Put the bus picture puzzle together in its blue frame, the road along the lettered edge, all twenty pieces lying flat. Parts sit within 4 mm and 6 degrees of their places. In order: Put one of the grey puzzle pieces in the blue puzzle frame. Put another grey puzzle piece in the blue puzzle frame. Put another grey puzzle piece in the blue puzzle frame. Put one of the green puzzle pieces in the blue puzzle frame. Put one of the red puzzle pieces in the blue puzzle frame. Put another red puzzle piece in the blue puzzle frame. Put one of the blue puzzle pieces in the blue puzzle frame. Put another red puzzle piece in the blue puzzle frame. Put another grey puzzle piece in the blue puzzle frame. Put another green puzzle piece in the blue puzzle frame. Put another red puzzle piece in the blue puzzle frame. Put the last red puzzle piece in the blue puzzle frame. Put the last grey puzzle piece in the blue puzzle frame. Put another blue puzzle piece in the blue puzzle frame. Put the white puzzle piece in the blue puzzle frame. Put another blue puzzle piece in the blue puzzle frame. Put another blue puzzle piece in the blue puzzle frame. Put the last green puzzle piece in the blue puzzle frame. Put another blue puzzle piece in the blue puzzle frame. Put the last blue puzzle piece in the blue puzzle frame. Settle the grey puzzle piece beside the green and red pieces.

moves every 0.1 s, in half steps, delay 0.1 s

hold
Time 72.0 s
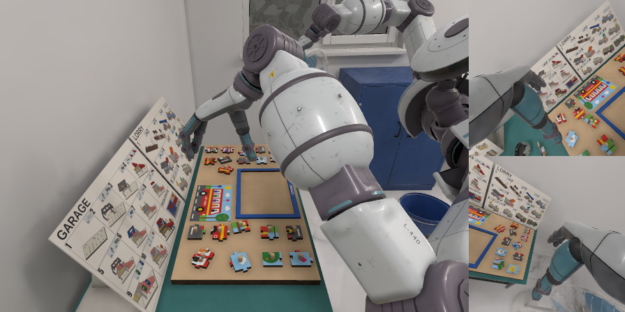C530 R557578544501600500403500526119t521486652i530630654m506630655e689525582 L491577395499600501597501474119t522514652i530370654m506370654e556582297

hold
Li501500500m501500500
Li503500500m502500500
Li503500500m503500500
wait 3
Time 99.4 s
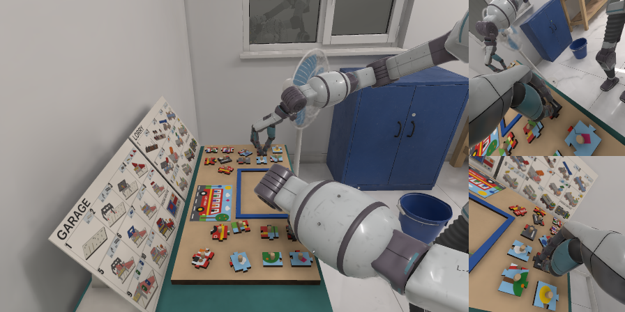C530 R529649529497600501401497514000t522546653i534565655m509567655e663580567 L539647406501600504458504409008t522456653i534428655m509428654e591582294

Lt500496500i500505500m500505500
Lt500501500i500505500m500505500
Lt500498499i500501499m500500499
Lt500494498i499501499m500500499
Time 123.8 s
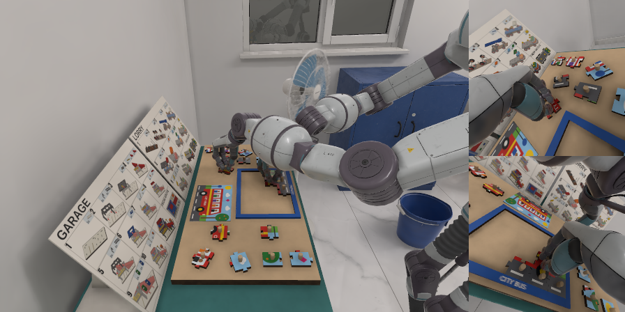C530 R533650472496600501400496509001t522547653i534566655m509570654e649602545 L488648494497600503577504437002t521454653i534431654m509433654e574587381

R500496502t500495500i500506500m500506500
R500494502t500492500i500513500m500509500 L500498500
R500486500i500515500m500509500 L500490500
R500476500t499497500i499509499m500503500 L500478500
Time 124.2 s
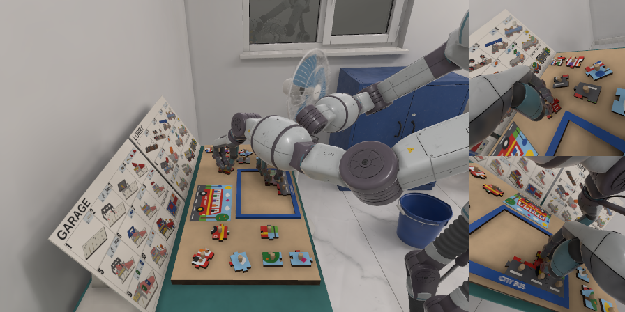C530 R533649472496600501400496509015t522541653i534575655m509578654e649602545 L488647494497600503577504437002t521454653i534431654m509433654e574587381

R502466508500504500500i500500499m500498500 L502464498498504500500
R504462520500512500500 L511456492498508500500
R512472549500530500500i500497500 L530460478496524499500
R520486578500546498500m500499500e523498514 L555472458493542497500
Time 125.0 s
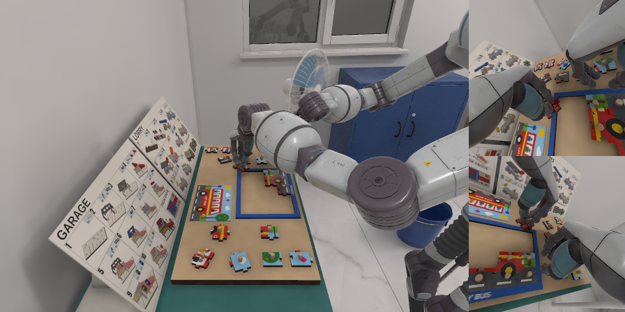C530 R538640496496600501416496554018t521539653i534577654m509577654e655601549 L505636480495600495539497408001t522453653i534430655m509433654e571586361

R520512588502552498500 L595502427488572500500i499504499m499503500
R515514564502538498500 L591502428488570500500t501495499
R507512535502522500500 L577508439490558500500e501490447
R503510514 L556514456492542500500
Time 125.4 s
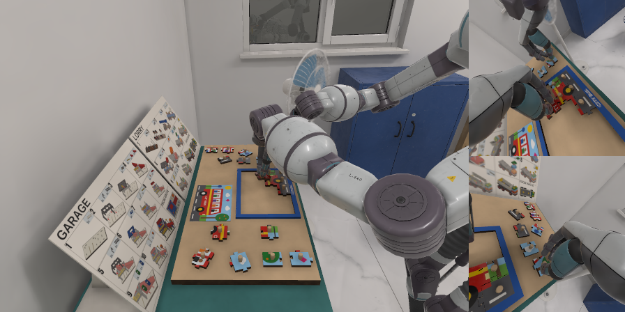C530 R542642513497600502439497579017t521539653i534577654m509577654e659602550 L524637464487599491490489401000t522453653i533431655m509435655e571584343

L530524476496524499500t501494498i500505498
L513530491
L502528500t501495499i499504499
L500520502t500497499i499502499
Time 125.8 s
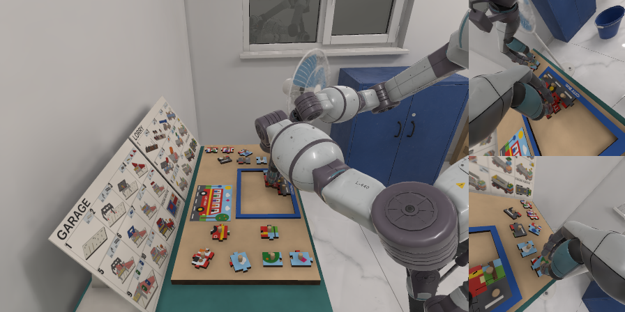C530 R542643514497600502440496580017t521539653i534577654m509577654e659603549 L530642460485598491476487404000t522453653i534432655m508435655e572585338

L500510500500500498500
R500500500
hold
hold
hold
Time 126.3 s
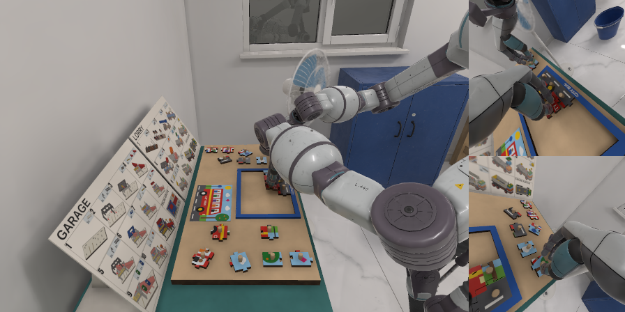C530 R542643514497600503440496580017t521539653i534577654m509577654e659603549 L530644460486599490475487404000t521453653i534431655m508435654e573586339

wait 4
R500508502500500498500 L500502500500498502500
R502514502502500498500t500501500i500499500m500498500 L500506500500496502500
R502520500t500504500i500496500m500495500 L500508500
R500522500i500496500m500495500 L500506502
R500520500t500504500i500495500m500495500 L503504504
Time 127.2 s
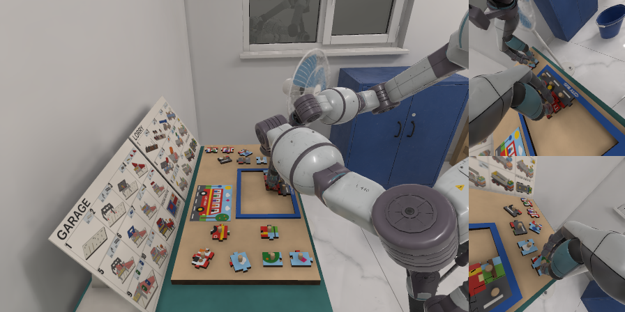C530 R543646514499600503440497580014t521541653i534576654m509575654e659603549 L530645460486598490477487403000t521453653i534431655m508435654e573586338

R500514500t500504500i500495500m500495500 L505504505
R500506500t500504500i500495500m500495500 L505502505
R500502500t500504500i500495500m500495500 L505504503504500497500
Rt500499500i500499500m500499500 L500506498507500493500
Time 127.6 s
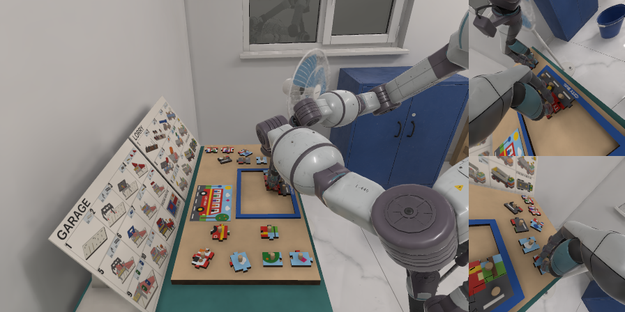C530 R543649514498600503440496580004t521545653i534570655m509569655e660604548 L530645461486598490477487403000t521453653i534431654m508435654e574587339

Rt500503499i499499499m500499499 L494508493512498487500t501495499
Rt501505498i499498499m500498498 L491510494517500482500t501494499
L490512492520500480500t501493498m500501499
Rt500505499i499497499m500497499 L495508495514500487500
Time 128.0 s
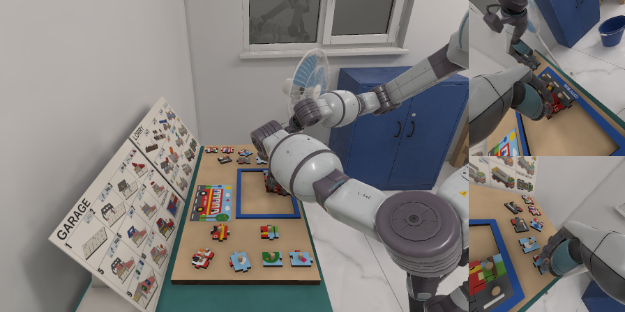C530 R543649514498600503440496580002t521546653i534569654m509567654e660604548 L530646460494600498477497403000t521454653i534432654m508436654e576589337

L498504498
Lt501496499
Ri500497499 Lt501497499
Lt501496499m500501500
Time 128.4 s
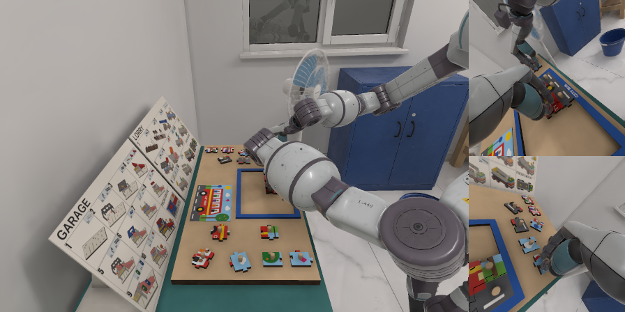C530 R543649514498600503440496580001t521546653i533569654m509566654e660604548 L529648459500600504477504403000t521453653i534431655m508436654e577592337

hold
hold
L500502502502500498500t500498500i500501500m500500499
L502504502503500495500t500501500i500501500m500500499
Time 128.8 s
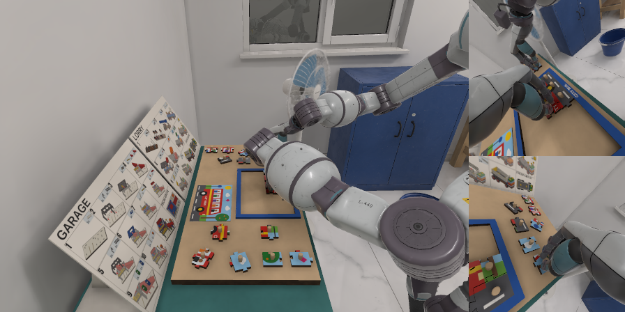C530 R543649514498600503440496580001t521547653i534568654m509567654e660604548 L529648459500600504477504403000t522453653i534431654m508436654e577592337

L502504502i500499500m500499500
hold
Lt500500499i500498500m500498501
Lt500501500i500498500m500497501
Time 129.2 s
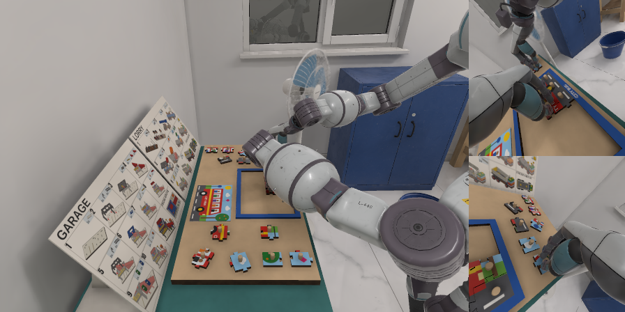C530 R543649514498600503440496580001t521547653i534568654m509567654e660604548 L529648460502600505477505403002t521455653i534431655m508436653e577592337

L502498502t500504500i500495500m500493501
R500498500 L502494500t501507500i500494500m500487500
R500490500 L500484500t501507500m501488500
R500478500500498500500 L498474498500498500500t500503500m501494500
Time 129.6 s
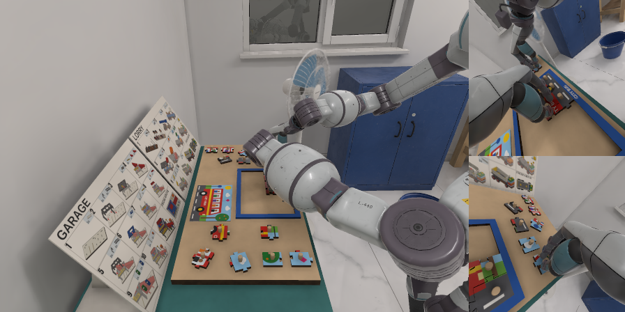C530 R543649514498600503440496580001t521547653i534568654m509567654e660604548 L530648460502600505477505403012t521459653i534426654m508428654e577592337

R498464498500496500500e492484512 L492464491500492500500t500499500m501500500
R495456495500490500500e491478516 L485462478500482500500
R486458480503468504500e499472525 L465470450498460500500
R476472464505442505500e511466533 L446486423498438500500
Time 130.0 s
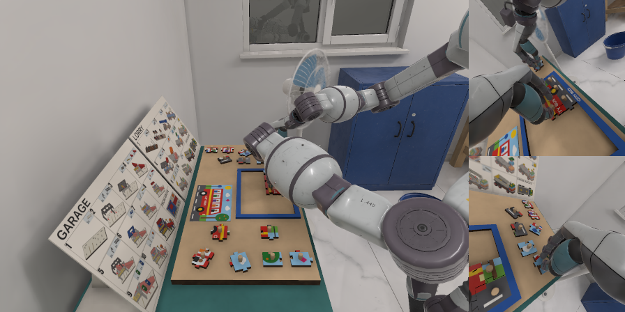C530 R542642513498600503437496578001t521547653i534568654m509567654e659601550 L528641458501600505483505402018t522462653i534423655m509423654e577590333

R466486452506418509500e519456541 L433498401500422500500
R460494443503404514500e522448547 L425498393500414502500
R459500441499398515500e516444548 L422500389500410502500
R458502445497398515500e500442541 L423502395500412502500
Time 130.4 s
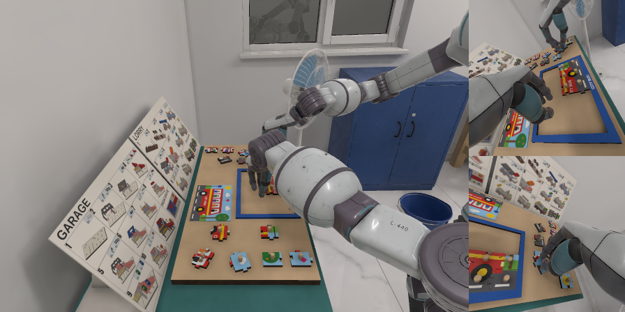C530 R535638504491599505406489534000t521547653i534568654m509566654e661593558 L514639439499600504536504407017t522461653i534423655m510423654e583589316

R462500455495414513500e488444531 L433500410498424502500
R468498464492430512500e478448523 L444500424498436502500
R473500467491436508500e469454517 L449502431498444502500
R476506472493442507500e461462508 L446504423498438500500
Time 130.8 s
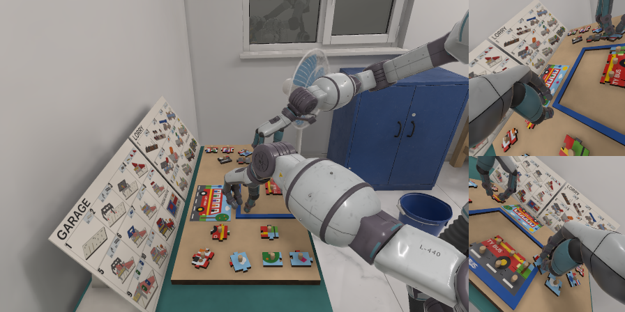C530 R527638493482598495406482472000t521547653i534568654m509566654e658582564 L500638420497600504580505440017t522461653i534423655m510423654e589591308

R476510474493448506500 L435500411496426501500
R480516482493462504500 L427502403496418503500
R488526490495480503500 L424508397496414503500
R497530496 L432510406496420501500e487510535
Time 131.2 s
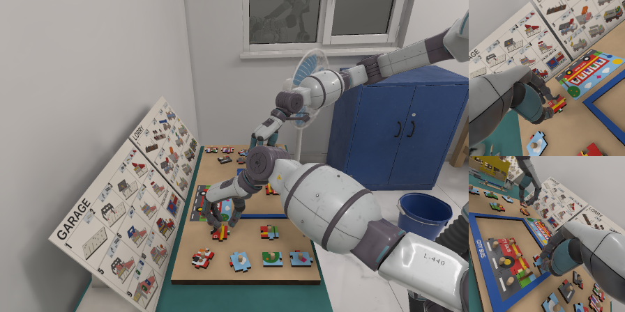C530 R522640487482597485423477441000t521547653i534568654m509566654e650576564 L487639401496600502599504487017t522461653i534423655m510423654e591594309

R500524500 L446512427496438501500
R500514500 L466510452496460503500
R500508500 L485510478496480501500
L494508493
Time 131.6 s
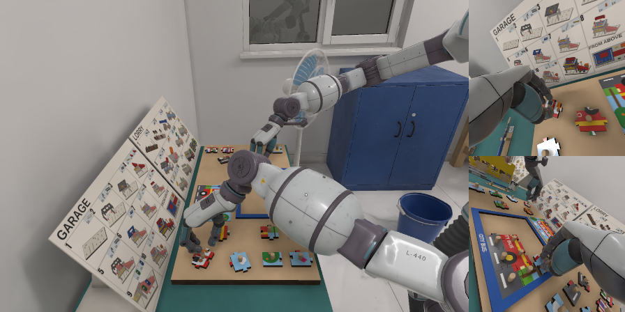C530 R522645487482597484425475439000t521547653i534568654m509566654e649578563 L475641385496600501595504532017t522461653i534423655m510423654e589596315

R502500500 L498504498498498500500
hold
hold
hold
